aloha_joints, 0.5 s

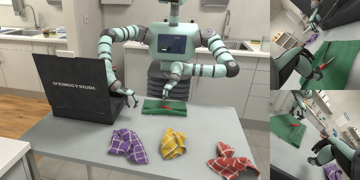R joints 96 49 -121 63 -4 56 60, 594 -164 67, 4 26 -97, 18 95 26, 22, tips 13 22 104, 18 57 105, 3 57 105. L joints 65 37 -75 120 43 -95 110, 452 2 46, 21 -7 -98, -93 31 -22, 15, tips 14 -20 91, 14 -58 91, 5 -37 63. Torso joints 250. Base. Camera 1502 36 598, -88 -18 -43, -20 98 1
[1.135, 0.643, -1.312, 2.089, 0.754, -1.650, 1.915, 0.18, 0.014, -0.020, 0.091, 0.014, -0.058, 0.091, 0.005, -0.037, 0.063, 1.675, 0.856, -2.114, 1.092, -0.063, 0.971, 1.043, 0.28, 0.013, 0.022, 0.104, 0.018, 0.057, 0.105, 0.003, 0.057, 0.105, 0.250, 0.000, 0.000, 0.000]

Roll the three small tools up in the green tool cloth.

[1.204, 0.667, -1.318, 2.017, 0.890, -1.518, 1.775, 0.11, 0.015, -0.023, 0.090, 0.015, -0.056, 0.092, 0.005, -0.037, 0.063, 1.678, 0.858, -2.114, 1.096, -0.063, 0.970, 1.045, 0.28, 0.013, 0.021, 0.105, 0.018, 0.057, 0.106, 0.004, 0.058, 0.105, 0.249, 0.000, 0.000, 0.000]
